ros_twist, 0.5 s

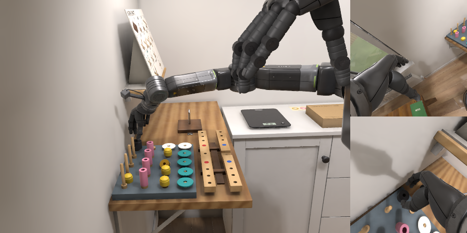R 730 -325 90, 19 12 -97, 50 -87 0, 47, tips 15 16 124, 24 78 125, 6 78 125, -10 40 66, -22 39 60. L 367 330 442, 0 0 -100, -100 0 0, 96, tips 15 12 123, 21 -106 124, 4 -106 125, -13 -107 122, -28 -104 102. Base. Camera 472 685 526, 10 -93 -34, -100 -8 -5

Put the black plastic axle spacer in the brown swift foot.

right_twist: {linear: {x: -0.002, y: 0.002, z: -0.058}, angular: {x: 0.00, y: 0.00, z: 0.00}}
right_gripper: {position: 0.038}
right_thumb: {thumb_x: 0.000, thumb_y: 0.011, thumb_z: -0.001}
right_index: {index_x: 0.000, index_y: -0.009, index_z: 0.000}
right_middle: {middle_x: 0.000, middle_y: -0.009, middle_z: 0.000}
right_ring: {ring_x: 0.000, ring_y: 0.000, ring_z: 0.000}
right_little: {little_x: 0.000, little_y: 0.000, little_z: 0.000}
left_twist: {linear: {x: 0.001, y: 0.000, z: 0.000}, angular: {x: 0.00, y: 0.00, z: 0.00}}
left_gripper: {position: 0.096}
left_thumb: {thumb_x: 0.000, thumb_y: 0.000, thumb_z: 0.000}
left_index: {index_x: 0.000, index_y: 0.000, index_z: 0.000}
left_middle: {middle_x: 0.000, middle_y: 0.000, middle_z: 0.000}
left_ring: {ring_x: 0.000, ring_y: 0.000, ring_z: 0.000}
left_little: {little_x: 0.000, little_y: 0.000, little_z: 0.000}
cmd_vel: {linear: {x: 0.000, y: 0.000}, angular: {z: 0.000}}
